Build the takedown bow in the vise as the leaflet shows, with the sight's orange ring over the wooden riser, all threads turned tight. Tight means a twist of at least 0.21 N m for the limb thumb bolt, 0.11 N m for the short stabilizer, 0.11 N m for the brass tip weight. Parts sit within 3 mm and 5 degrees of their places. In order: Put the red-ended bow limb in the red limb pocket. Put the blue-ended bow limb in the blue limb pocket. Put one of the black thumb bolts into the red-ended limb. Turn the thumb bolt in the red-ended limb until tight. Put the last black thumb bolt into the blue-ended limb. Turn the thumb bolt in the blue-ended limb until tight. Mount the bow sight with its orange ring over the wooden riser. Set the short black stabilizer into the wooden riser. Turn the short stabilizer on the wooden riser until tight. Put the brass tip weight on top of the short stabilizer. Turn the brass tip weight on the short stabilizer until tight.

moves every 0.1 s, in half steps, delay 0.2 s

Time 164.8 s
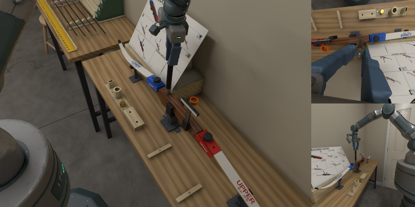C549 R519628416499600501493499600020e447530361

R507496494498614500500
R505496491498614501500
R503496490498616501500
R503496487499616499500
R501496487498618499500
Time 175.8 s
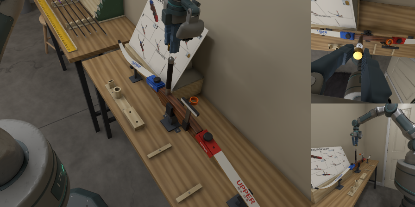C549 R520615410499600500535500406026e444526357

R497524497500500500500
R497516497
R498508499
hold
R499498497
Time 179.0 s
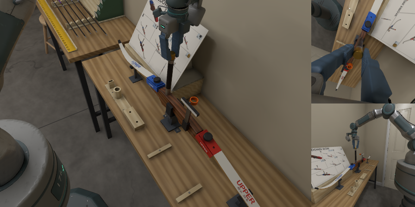C549 R521623416501600499582500558026e447530361

R502498486501622498500
R499500486500624498500
R496500486500616498500
R496500491500574500500
R499498496500528500500
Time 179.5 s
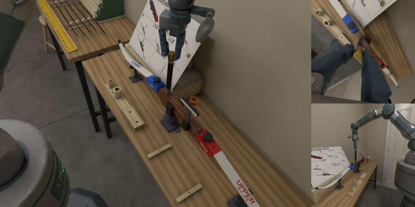C549 R522623412499600499588500452026e448530360

R499498498
hold
R499500498499500498516
hold
hold
hold
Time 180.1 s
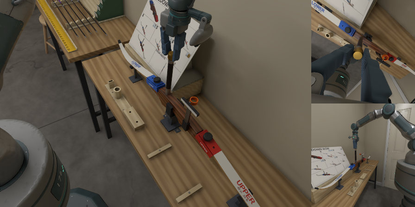C549 R522623412499600499575500434026e448529360

hold
hold
R497494497502490499500
R503492500504450499500
R507492502504406499500
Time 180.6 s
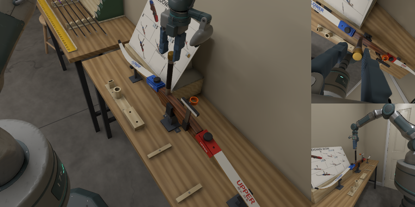C549 R522623412499600499575500434042e448530360

R507494507503382501500
R503496514502378499500
R496496517500378500500
R491498513500378500500
R488498511500378500500
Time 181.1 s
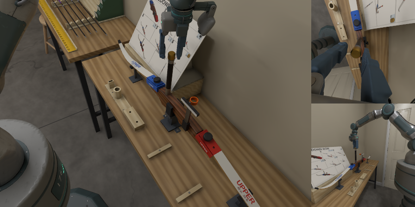C549 R524622415500600501598500518042e449530360

R485498510501378498500
R482496508501378499500
R481496504500378500500
R480496499500378500500
R481498495500378500500
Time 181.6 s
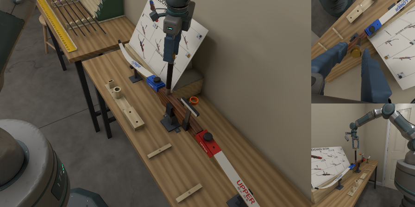C549 R520622418500600501527499596042e447530362

R481496491500378500500
R483498487500378500500
R485496485500378500500
R489498482500378500500
R492498481499378498500
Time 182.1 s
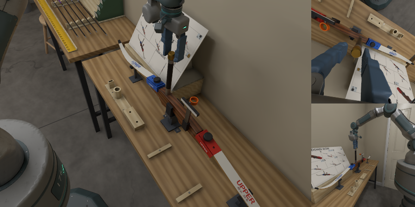C549 R516623416500600501426499567042e444527360

R495498478499378498500
R500496478498378500500
R503496478498378500500
R507498483500378500500
R510498485500378500500
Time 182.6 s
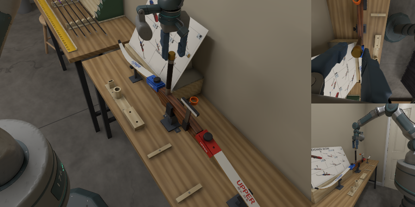C549 R515622412500600501407500463042e443525358

R515498486498378499500
R514498489499378498500
R515496494500378500500
R516496499500386500500
R510496504500428498500
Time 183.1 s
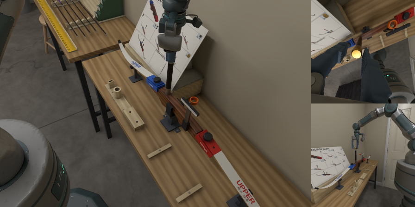C549 R519623409500600501492501400042e444526357

R499498506500472498460
R495496502501496498460
R496496499
hold
hold
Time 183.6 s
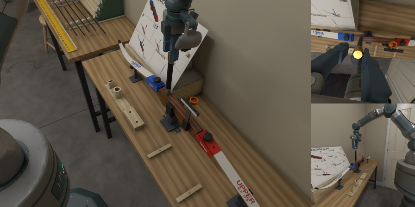C549 R520622410500600501535501406030e446527358

hold
R496498499502508501500
R492498497502550501500
R488498498502594501500
R484498499502618500500
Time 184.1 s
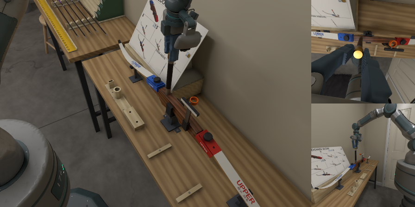C549 R520622410501600501529500404026e446527358

R484498502502622500500
R487498505502622502500
R488498508503622501500
R490498510503622500500
R493498512503622500500
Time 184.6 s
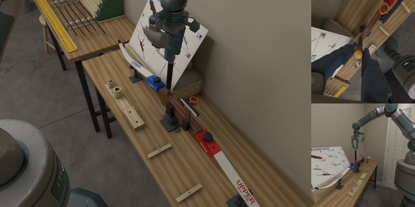C549 R517623411500600500430500428026e444526358

R495498513503624499500
R499498512502624499500
R502498512502622500500
R504498511502622500500
R507496510502622499500
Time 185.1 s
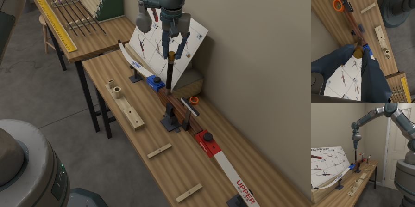C549 R516623414500600501405500531026e444526359

R509496508502622499500
R512496505501622498500
R512496502503622499500
R513496499502622501500
R512496496500622500500
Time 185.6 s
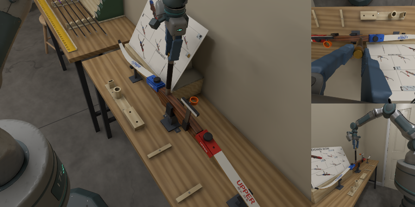C549 R519623417500600501486499599026e446529361

R511496492502624500500
R509496490502624499500
R506498488500622500500
R505498485500622500500
R501498485500622500500
